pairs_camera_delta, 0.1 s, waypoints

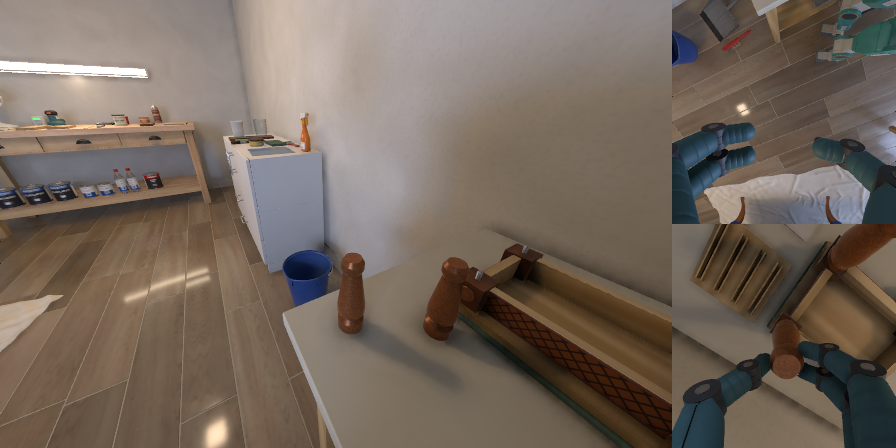R 461 33 186, 0 90 44, -93 -16 33, 21, tips 0 -19 145, 12 21 146, -12 19 145. L -302 -109 126, 0 88 47, 4 47 -88, 48, tips 0 33 130, 12 -32 131, -12 -32 130. Base. Head 0 28. Camera 1068, 0 -88 -47

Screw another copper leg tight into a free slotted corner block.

R: position x=+0 y=+1 z=+0 rotation rx=+0.1 ry=+16.1 rz=+7.7 grip=-14 thumb thumb_x=+0 thumb_y=+30 thumb_z=-16 index index_x=+0 index_y=-25 index_z=-9 middle middle_x=+0 middle_y=-24 middle_z=-11 | L: position x=+0 y=+0 z=+0 rotation rx=+0.0 ry=+0.1 rz=-0.4 grip=+1 thumb thumb_x=+0 thumb_y=+1 thumb_z=+0 index index_x=+0 index_y=+0 index_z=+0 middle middle_x=+0 middle_y=+0 middle_z=+1 | base forward=-1 left=+0 turn_left=+0.0
